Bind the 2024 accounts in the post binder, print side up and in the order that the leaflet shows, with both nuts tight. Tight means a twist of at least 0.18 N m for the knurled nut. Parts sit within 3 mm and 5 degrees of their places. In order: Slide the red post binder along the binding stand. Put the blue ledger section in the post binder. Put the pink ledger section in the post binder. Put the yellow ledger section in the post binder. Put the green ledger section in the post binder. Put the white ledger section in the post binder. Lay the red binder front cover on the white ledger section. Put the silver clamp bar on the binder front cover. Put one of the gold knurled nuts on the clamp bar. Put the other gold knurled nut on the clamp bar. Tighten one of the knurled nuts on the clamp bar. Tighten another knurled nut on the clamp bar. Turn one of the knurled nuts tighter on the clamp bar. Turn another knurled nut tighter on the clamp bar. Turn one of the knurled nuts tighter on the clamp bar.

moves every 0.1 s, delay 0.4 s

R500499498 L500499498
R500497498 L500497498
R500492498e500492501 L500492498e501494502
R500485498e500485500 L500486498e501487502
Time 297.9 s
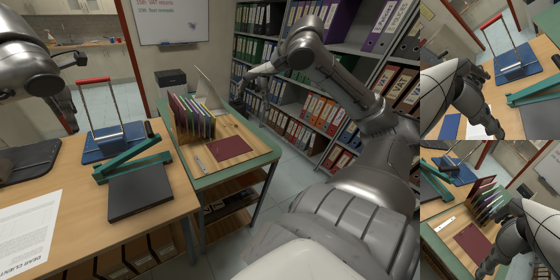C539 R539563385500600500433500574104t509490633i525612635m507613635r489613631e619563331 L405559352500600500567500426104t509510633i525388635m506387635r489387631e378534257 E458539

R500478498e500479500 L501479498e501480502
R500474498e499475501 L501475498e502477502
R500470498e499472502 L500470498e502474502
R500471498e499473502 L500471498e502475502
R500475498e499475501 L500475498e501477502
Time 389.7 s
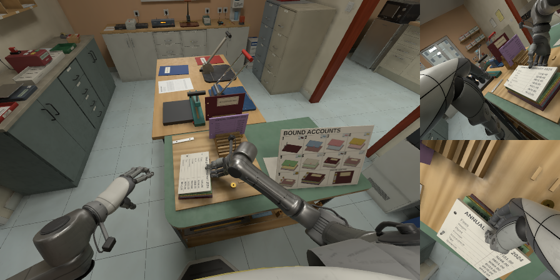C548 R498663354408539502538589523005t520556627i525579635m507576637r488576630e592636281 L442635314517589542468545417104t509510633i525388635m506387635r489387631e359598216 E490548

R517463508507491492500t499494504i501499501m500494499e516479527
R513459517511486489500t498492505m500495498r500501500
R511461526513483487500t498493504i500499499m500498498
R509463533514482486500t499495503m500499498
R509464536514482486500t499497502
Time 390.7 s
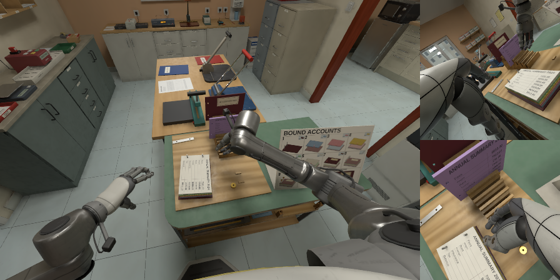C548 R512642366432573495559558556016t518548632i525580635m507580636r488580631e600617307 L442635314516589542468545417104t509510633i525388635m506387635r489387631e359598215 E490548

R508471545515482486500
R507473544515482487500
R507475544515483487500
R507477544515483487500
R506480543515483487500e496477512
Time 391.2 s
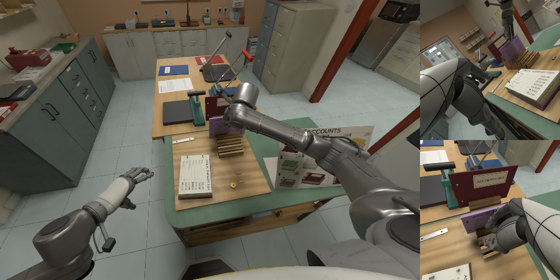C548 R518624392457590498544523587017t518547633i525580635m507580635r488580631e601597323 L442635314516589542468545417104t509510633i525388635m506387635r489387631e359598215 E490548

R505485541515483487500
R504490538516482487500
R502502531515482487500
R500513523514484489500
R499520512509490494500
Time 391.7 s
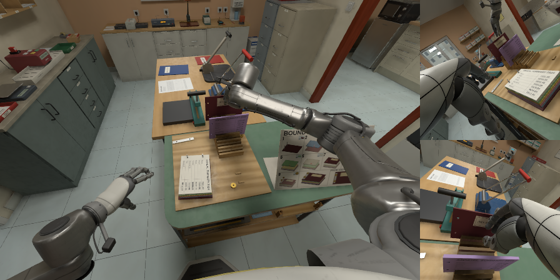C548 R522611416480597512515491598017t518547633i525580635m507580635r488580631e599583332 L442635314516589542468545417104t509510633i525388635m506387635r489387631e359598215 E490548

R500522503504496498500
R500520498
R500516498
R500513498
R501511498
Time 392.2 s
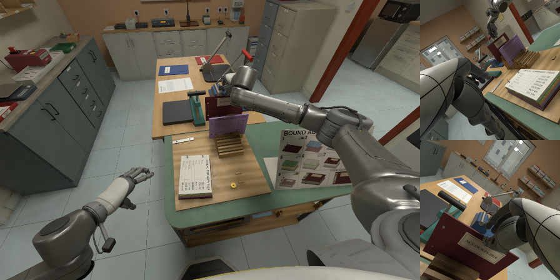C548 R523613432494595530483469594017t518547633i525580635m507580635r488580631e597581333 L442635314516589542468545417104t509510633i525388635m506387635r489387631e359598215 E490548

hold
R500501499
hold
hold
Rt502512495i500492500m500492500r500493500
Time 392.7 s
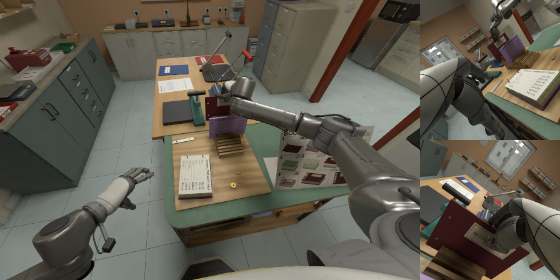C548 R523622432494595531482468593017t518547633i525580635m507580635r488580631e596586332 L442635314517589542468545417104t509510633i525388635m506387635r489387631e359598215 E490548

Rt504519490i502494501m500494502
Ri502494501m500493502
Rt503512493i501494501m500492500
Rt503515490m500490498r500495499
Rt504519486i500494500m500489497r501493499
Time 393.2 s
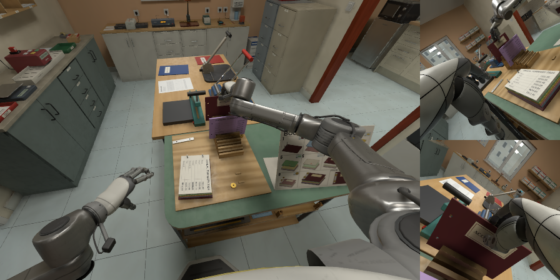C548 R523622432494595531482468593007t519553630i525576635m507576636r488576631e596587331 L442635314517589542468545417104t509510633i525388635m506387635r489387631e359598215 E490548

Rt506524481i500494500r501491498
Rt506524480r501490498
Rt505523481i498492499m499490497r500489497
Rt505522483r499488497
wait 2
R501493499e499494503
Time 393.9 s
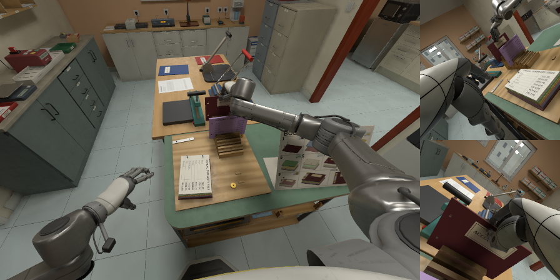C548 R523622432494595531482468593000t521562625i528574638m507573638r489574632e596587331 L442635314516589542468545417104t509510633i525388635m506387635r489387631e359598215 E490548

R501486499e500491504
R499475499e499487506
R495465497500502501500e497484508
R489455494499503502500e494479511
R483450491497504503500e490477512
R480449485492507507500r501508501e486476513
R480452479488511511500m500493498r501510501e485478512
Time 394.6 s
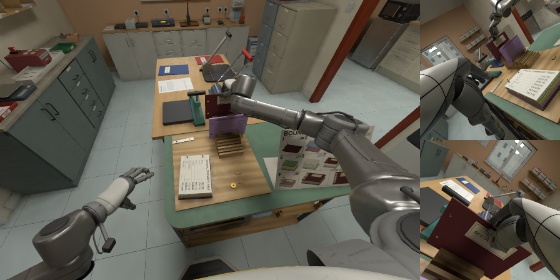C548 R523618432494595531482468593000t521561626i527574638m507572638r488574632e597583332 L442635313516589542468545417104t509510633i525388635m506387635r489387631e358598214 E490548

R482464473485513513500r502511501e486484510
R485476470484514514500m500491497r500503500
R488489468484514514500t505521484r499497500
R491499466484514514500r499495500
R494510465484514515500
